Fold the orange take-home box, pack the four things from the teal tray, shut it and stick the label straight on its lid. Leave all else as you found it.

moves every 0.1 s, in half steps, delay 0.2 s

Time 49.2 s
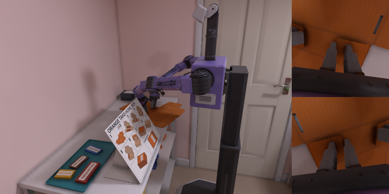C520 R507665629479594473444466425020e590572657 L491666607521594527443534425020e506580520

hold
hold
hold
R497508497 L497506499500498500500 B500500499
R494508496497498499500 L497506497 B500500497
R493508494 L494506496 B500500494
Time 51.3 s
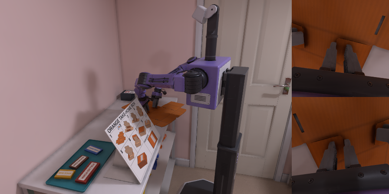C520 R511665633478594473440465427020e598575654 L494666612521594526440534427020e494575525

R465508471502490499500 L470506465499490498500 B500500480
R466508471499490498500e465516483 L472506466499490498500 B500500482
R465508471499490498500 L472506466500490500500 B500500483
R468508472500490500500 L472508468500492500500 B500500485
R469508474500492500500 L475508469500492500500 B500500487
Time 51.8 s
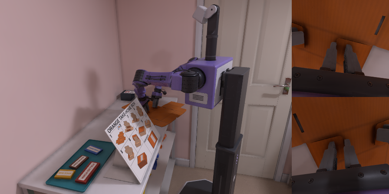C520 R511665633478594474440466427020e598576650 L494666612522594527441534427020e489571526

R468508474500492500500 L474506469e483496473 B500500490
R472508476498494501500 L477508473499494498500e485498476 B500500492
R476508481498494501500 L480508477499494498500e487500482 B500500495
R481508484 L484508482e493498485
R487508488500496500500 L488506486e494500490
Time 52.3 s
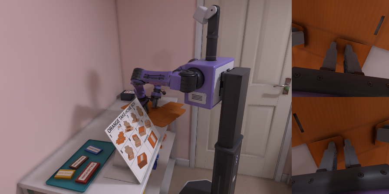C520 R510665631479594473442466426020e597578647 L493666610521594527442535427020e485569525

R488508489 L491506489498498501500e496498493
R491508492 L492506491
R493508495
L496506498499500498500
hold
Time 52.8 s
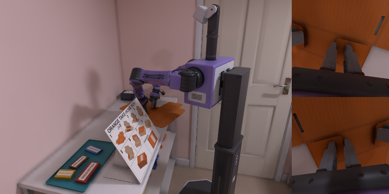C520 R507665629479594473443466425020e595578645 L491666608520594528443534425020e483568523

hold
hold
R497502500500500500500 L497502500e497504497
Re500500500 Le495518488
Le491532481
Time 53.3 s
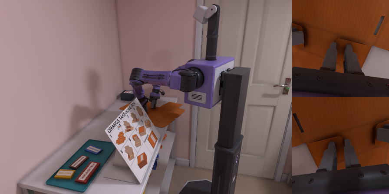C520 R507665629479594473443466425020e594578645 L491666608521594527444534425020e483568523

Le492534478
hold
hold
hold
R498498501 L498498501
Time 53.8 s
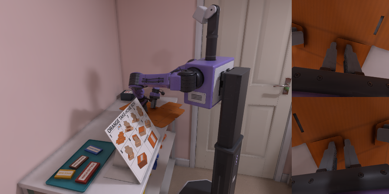C520 R507665629480594473443466425020e594578645 L491666607521594527444534425020e482573519

R498474501 L498472501
R500446500500500500540 L503442500500500500480
R509428495505500496540 L513416491500500503500
R521432487509500492540 L530414477500500506500e491432471
R530458482518500484514 L553446457499498514500e494432468
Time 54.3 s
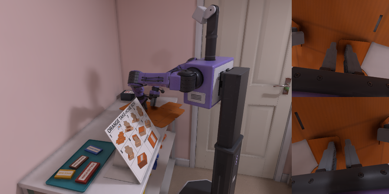C520 R507659629480594473443466425038e595576646 L491659608521594527444534425006e481570518

R537488481525500480500 L571486441499498520500
R538512480530500476500e473468484 L581518432498498523500
R540524481530500476500 L581526429498498523500
R535546485523500480500 L584530429496498522500e526452533
R526564488515500487500 L584530429496496522500e528464542
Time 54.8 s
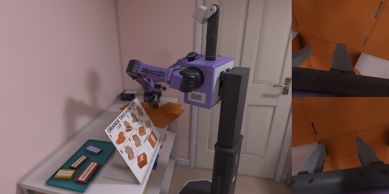C520 R514654625493599491440488421067e594564646 L505652596507596527441526424000e481554514

R515572492 L585530431497496524500e529480549
R507566496 L584530432498496523500
R502550499 L584530432498496523500
R500536500 L584528432498496523500
R500524500 L584528432498498523500
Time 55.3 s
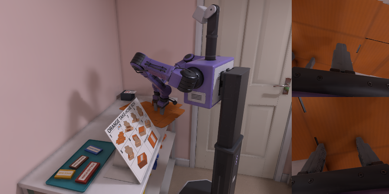C520 R519668623501600500439500420067e588567642 L525659579488596525439513422000e488546523

L577532436497498521500e562538584
L557542453498498515500
L536552471498498510500e534566548
L512560489500498506500e511570525
L497560500
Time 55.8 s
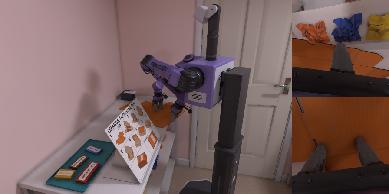C520 R519668623500600500439500421068e587568641 L542667565472593523439501421000e500553542

L485538508
L482512513
L483494514
L488490511
L492488507
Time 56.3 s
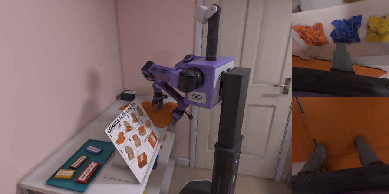C520 R519668623500600500439500421068e587568641 L542675565470593523439500420000e501563545

L494482505
L492472507
L490464506
L485456510
L479452516
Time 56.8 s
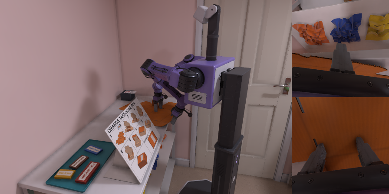C520 R519668623500600500439500421068e587569641 L541671565470593523439500420000e500560544

L472448522497500497500
L467450529495500494500e472456456
L460454533493500492500
L454462538495500491500
L450474541495500491500
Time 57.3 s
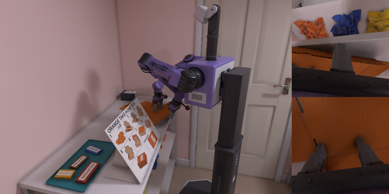C520 R519668623500600500439500421068e587569641 L537660569473594521439500420000e497549537

L449484542493500492500
L448496540493500492500
L448504540493500492500e480510477
L449514539495500491500e479524482
L452522536493500492500e482528489
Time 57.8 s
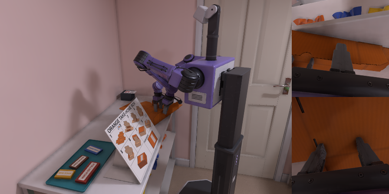C520 R519668623500600500439500421068e587568641 L527655577479597516439500420000e491545528

L457532533493500492500
L463536527492500491500
L472538522494500490500
L476538518495500491500
L478542517493500492500
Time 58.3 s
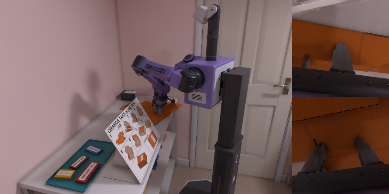C520 R519668623500600500439500421068e587569641 L518660583486599510439500421000e488551526

L478544517493500492500
L481544514493500492500
L481542514
L482540513496500495500
hold
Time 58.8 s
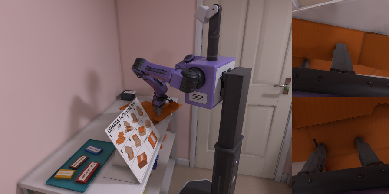C520 R519668623499600501439500421068e587569641 L517662584492599507439500421000e487555526

hold
R502524499499498498500
hold
hold
hold
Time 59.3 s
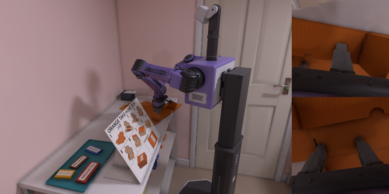C520 R519668623499600501439500421068e587569641 L516664585493600506439500421000e487557527

L502494496505500506500e500488497
L517466483512500514500e505460493
L544452462514500517500e514438495
L563458442512500514500e521442503
L563492421499500498500e506476495
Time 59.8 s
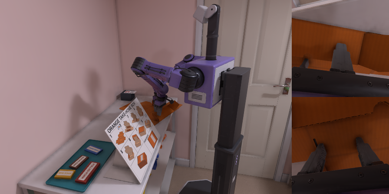C520 R519668623500600500439500421068e587568641 L518660583487599510439500421000e487553526

L547526408486500483500e480512477
L513556409478500472500
L481566418478500472500
L455548436486500481500
L439524455492500491500
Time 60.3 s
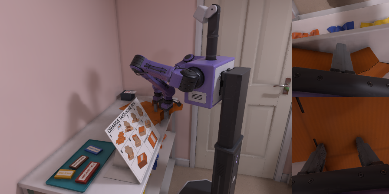C520 R519668623500600500439500421068e587568641 L529663564494600505439500421000e486550522

L431506478e479500439
L428502497
L427502516
L431502534
L443502550e500506506
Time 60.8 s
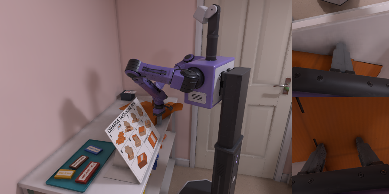C520 R519668623500600500439500421068e587568641 L516667556500600500439500421000e479553508

L456500562e503514521
L474502571
L489502576
L511502573
L527500570e520510554
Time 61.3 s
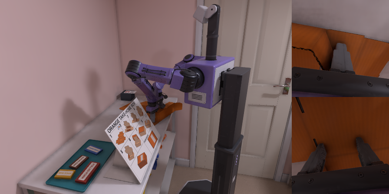C520 R519668623500600500439500421068e587568641 L504667568500600500439500421000e480555510

L542502557e523512554
L549502544e522508547
L551502527
L544502517
L533504508
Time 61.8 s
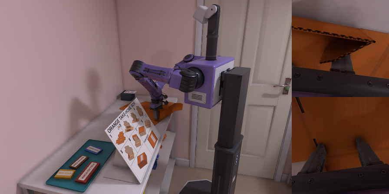C520 R519668623500600500439500421068e587568641 L513667581500600500439500421000e484557523

L524502503
hold
L503502500
hold
hold
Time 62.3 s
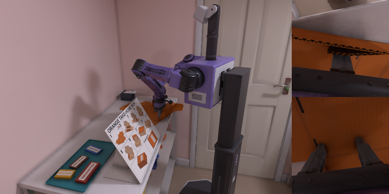C520 R519668623500600500439500421068e587568641 L520667582500600500439500421000e487557528

hold
hold
hold
L494504505
L494506505
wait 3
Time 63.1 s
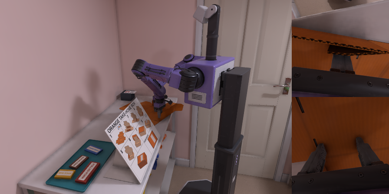C520 R519668623500600500439500421068e587568641 L519667583500600500439500421000e487557528

L469484495
L444466491500502500500e477484456
L441462488500516500500
L458472489498532501500
L472478490498542501500
L479478492498544501500
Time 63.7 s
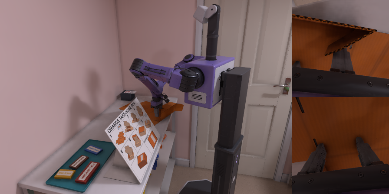C520 R519668623500600500439500421068e587568641 L512662581500600501437500423000e484555522

L481478490498544501500e490494474
L484478490498544504500e490496474
L491478492498544504500
L496476495500544503500
L502476496498542501500
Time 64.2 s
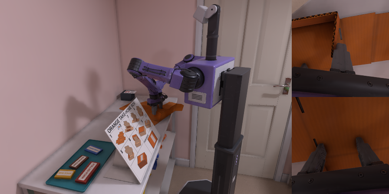C520 R519668623500600500439500421068e587568641 L508656578498600500414499449000e482553515

L506478498498542501500
L513480499497544503500e500496497
R502522499 L517480504498544504534e499494496
R502512499 L521482503500544503500e500496497
R502498499 L523484502498544501500e503496503
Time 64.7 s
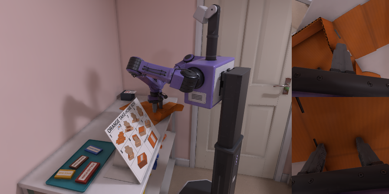C520 R519668623500600500439500421068e587568641 L509651576496600501402496483000e481550512

R502478499e508490506 L525486502498544501500e501496502
R503456500500498500460e514476509 L528490499500544503500e504500507
R514430504500500500460e527460516 L533494498500542503500e502502509
R531420505500500500460e541446520 L534496497500542503500e502504511
R555422499500500500473e556442525 L533498498500544503500e503504513
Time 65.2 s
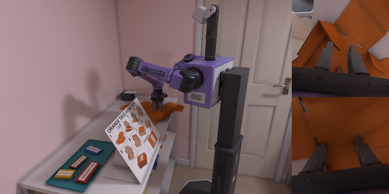C520 R519665623500600500439500420050e588566642 L514647577494600503402494519034e482550512

R577436488e569446527 L534500499500544503500e503506513
R595458475e575456525 L534500499500542503500e505506514
R604476467e574468521 L531506499498538501500e503510516
R610488462e572476519 L518528500498526501500e503522516
R609494461e571482515 L504552502e500534518
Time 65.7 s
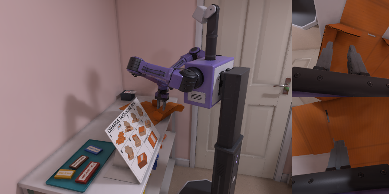C520 R532649622499600500439500420000e602554648 L522646576493600505415492551034e482550515

R608502459e566490512 L497552503
R599512458e557498511 L496536501500500500483
R579544460e528518510
R553576464e491538508 L500506500501500502483
R529596475e468550506
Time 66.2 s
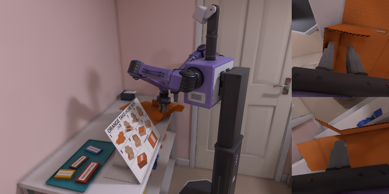C520 R557648613499600500439500420000e618550652 L524654577493600504421492561017e483556519

R512596495e464554502
R507566526e500538506
R509530556 L498500501499498498500
R502506570 L497498503495498491500
R491500569 L495498504490500485500
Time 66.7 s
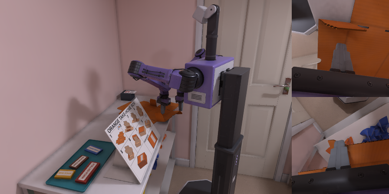C520 R565666610501600500439501420000e615560653 L524655577493600505421491561000e483556519

R470500560
R452500555
R438500541e468506496 L498500501499500498500
R432500525e455512494
R429498504
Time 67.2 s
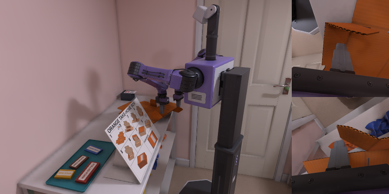C520 R561667625500600500439500421000e619560654 L523655577500600500421499561000e482558518

R430498487 L500500500
R435500469
R444500454
R458500443e449504481
R474498440e457502482
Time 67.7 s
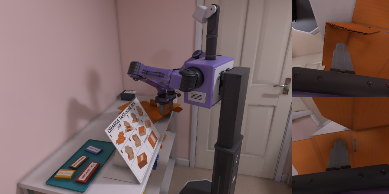C520 R545667625501600500439500420000e606561651 L523655578500600500421500561000e482557518

R491500444e468500485
R499498453e477500489
R503500470
hold
hold
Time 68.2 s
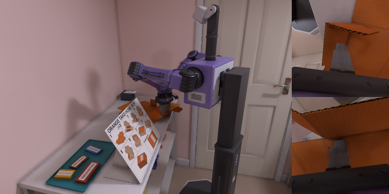C520 R539667613500600500439500420000e596561647 L523655577500600500421500561000e482558518

hold
hold
hold
L502500499
L503498497
hold
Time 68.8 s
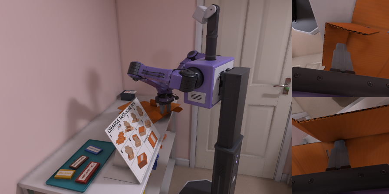C520 R539667611500600500439500420000e596562647 L523655577500600500421500561000e482558518

hold
hold
R502500493
R504500486
hold
hold
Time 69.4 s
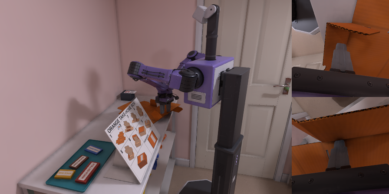C520 R539667611500600500439500420000e596562646 L523655577500600500421500561000e482557518

hold
hold
L496478501507500508520
R498496501 L493458501513502515540e502466487
R482476513 L492446497516504521531e501454480
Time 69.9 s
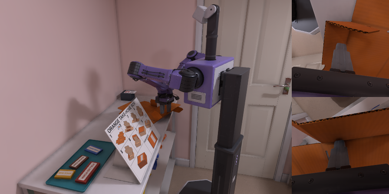C520 R540667609500600500439500420000e595561646 L523655577500600500421500561003e482557518

R470450526 L492452488514504519500e501462480
R474418528 L494468490509502513500e501472486
R497398518
R538406507e563444514
R576430502e582454518 L502500499
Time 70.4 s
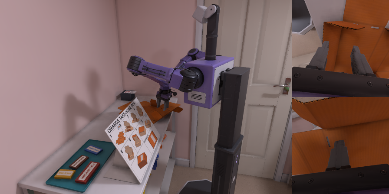C520 R536657613500600500439500421000e597557646 L522645576487599511423483562050e482549514

R595460499e585474518
R590478496e577482515
R557492495
R526500496
hold
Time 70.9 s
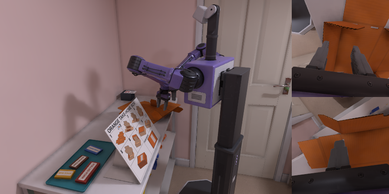C520 R552643614499600500439500420000e614548650 L522645576486599510423483562050e482549514

hold
hold
hold
hold
R501500502
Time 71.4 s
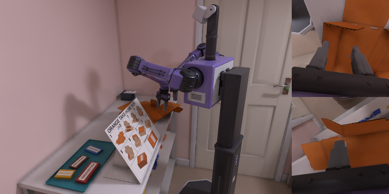C520 R554644613500600500439500420000e617547650 L522645576487599510423483562050e482549514

R501500502 L500500500
hold
hold
L507502496507500508490
L515504492513500515500
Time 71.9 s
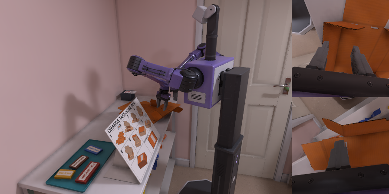C520 R554644614500600500439500420000e617547651 L522645576487599510423483562050e482549514

L521508487518500524500
L525510486521500527500
L527512485522500528500
L524514485524500530500e537502563
L521518484525500529500
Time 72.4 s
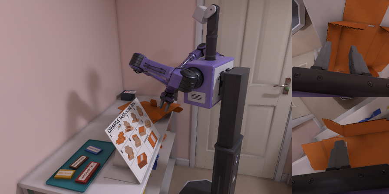C520 R554644614500600500439500420000e617547651 L526646574472593522427464558040e486546520

L519520486525500529500
L518520487524500527500
L513520491521500527500
L504526499516500518500
L494530508511500512500
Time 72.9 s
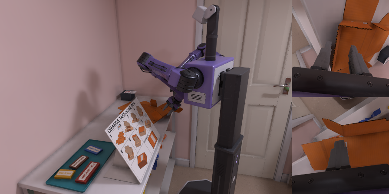C520 R554644614500600500439500420000e617547650 L530651570452579538439438549040e496548536

L484530512
L481526514e493522501
L482522510
L489516509
L495508504
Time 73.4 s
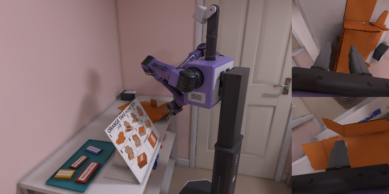C520 R554644614500600500439500420000e617547651 L528657572446572543444431545040e502555544

hold
hold
L499500498500500500480
hold
hold
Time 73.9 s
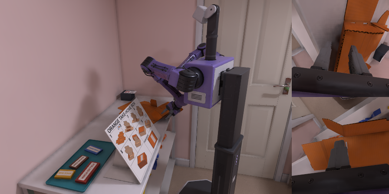C520 R554644614500600500439500420000e617547651 L527659573446572543443431545040e501556544

hold
L500500500500500500480
hold
hold
hold
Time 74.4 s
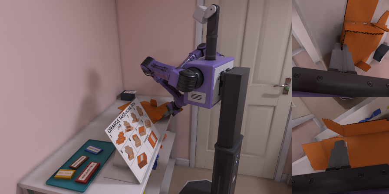C520 R554644614500600500439500420000e617547651 L527659573446572543443431545003e501556544

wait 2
L497496503495500494500
L495494504488500486500
L490492506480500477500
L488490508475500471500
L485490510472498468500
L485490510472498468500e460480439
